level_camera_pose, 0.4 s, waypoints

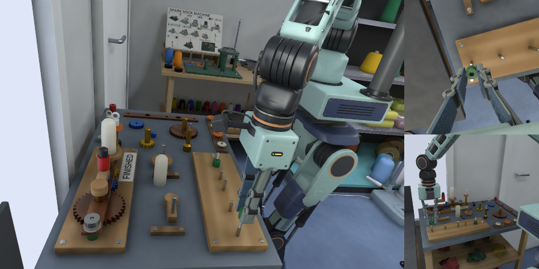R 137 351 400, 0 100 -1, -14 1 99, 21. Base. Camera 447, 7 46 89, 99 -15 0
R534588350500600499486501599021 B500500500

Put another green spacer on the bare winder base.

R534590350500600500486500599009
